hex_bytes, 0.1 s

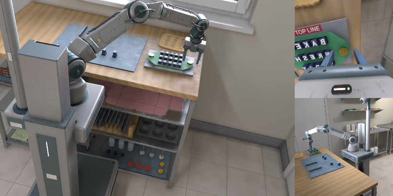R 343 913 1410, 0 100 0, 97 0 -26, 64. Base. Camera 971, 7 65 76, 99 -11 0

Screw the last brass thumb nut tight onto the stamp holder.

7EA7EB72D7FF7FF75D52E800800800
